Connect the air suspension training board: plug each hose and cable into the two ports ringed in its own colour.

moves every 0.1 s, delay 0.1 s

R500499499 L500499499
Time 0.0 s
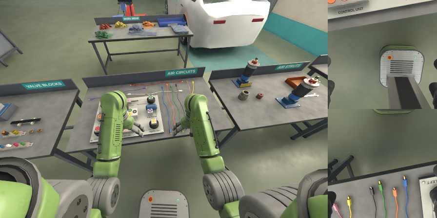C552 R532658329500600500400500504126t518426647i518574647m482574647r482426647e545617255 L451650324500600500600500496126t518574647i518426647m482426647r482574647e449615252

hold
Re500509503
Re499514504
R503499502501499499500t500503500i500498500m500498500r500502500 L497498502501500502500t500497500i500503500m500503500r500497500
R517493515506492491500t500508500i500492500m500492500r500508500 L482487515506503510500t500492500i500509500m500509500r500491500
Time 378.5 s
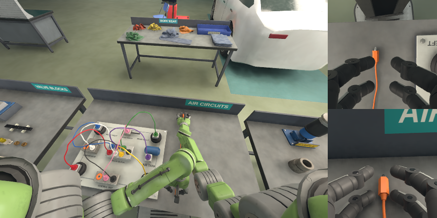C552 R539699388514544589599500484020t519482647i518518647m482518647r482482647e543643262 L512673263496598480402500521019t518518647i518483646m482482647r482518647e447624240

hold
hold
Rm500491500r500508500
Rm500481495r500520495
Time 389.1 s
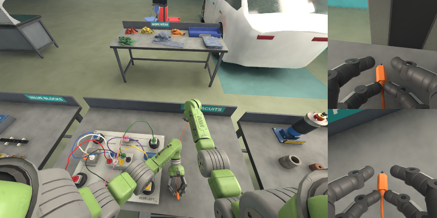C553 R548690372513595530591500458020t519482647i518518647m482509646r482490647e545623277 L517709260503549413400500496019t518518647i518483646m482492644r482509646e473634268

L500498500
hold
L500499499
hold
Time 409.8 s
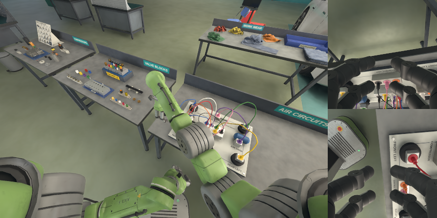C552 R501648348519597487557500582020t519482647i518518647m482517647r482483647e524594288 L518667273535588532432500573019t518518647i518483646m482482647r482518647e425633236

L501500499500498500500
L501499497500496500500
L501499497500495500500
L501499498500495500500
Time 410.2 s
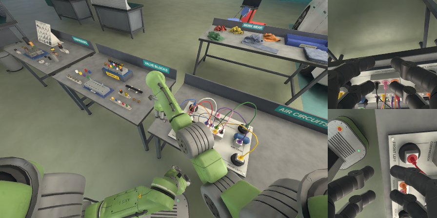C553 R501648348518597487557500582020t519482647i518518647m482517647r482483647e523594287 L518667273534588532430501571019t518518647i518483646m482482647r482518647e425633235

hold
L501500499
hold
hold
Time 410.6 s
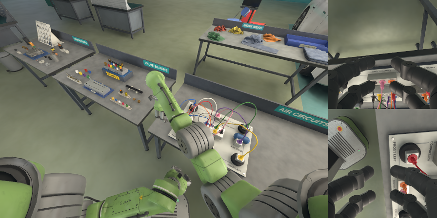C552 R501648348519597487557500582020t519482647i518518647m482517647r482483647e523594287 L518667273532588534427501568019t518518647i518483646m482482647r482518647e426633236

hold
hold
hold
hold
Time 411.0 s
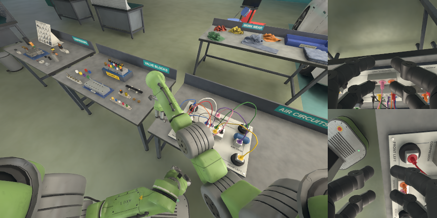C552 R501648348519597487557500582020t519482647i518518647m482517647r482483647e523594287 L518667273532588534427501568019t518518647i518483646m482482647r482518647e426633236

hold
hold
hold
hold
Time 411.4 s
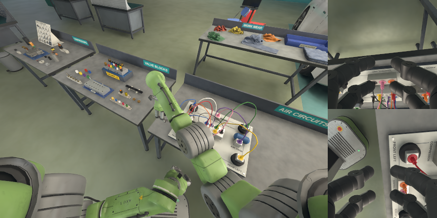C552 R501648348519597487557500582020t519482647i518518647m482517647r482483647e523594287 L518667273532588534427501568019t518518647i518483646m482482647r482518647e426633236

done
